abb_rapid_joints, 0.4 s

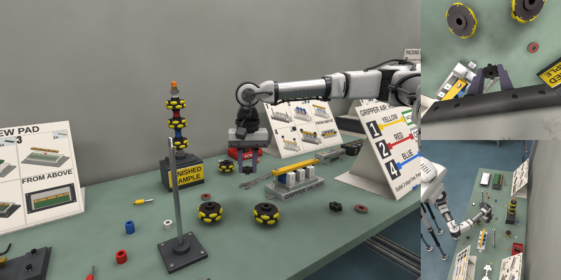R joints 45 96 -90 115 -86 87 -89, 679 100 959, 1 0 -100, 36 93 1, 30. Torso joints 680. Base. Camera 82 354 1238, 93 -22 -28, -25 -97 -5
MoveAbsJ [44.6,95.5,-90.3,114.7,-85.8,87.2,-88.9], vmax, fine, tool0;
g_MoveTo 29.6;
Set_torso [680.3];
Set_base [0.0,0.0,0.0];

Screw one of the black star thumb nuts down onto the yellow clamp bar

MoveAbsJ [53.4,96.1,-85.8,116.5,-83.1,90.7,-133.0], vmax, fine, tool0;
g_MoveTo 0.2;
Set_torso [672.1];
Set_base [0.0,-0.1,0.0];
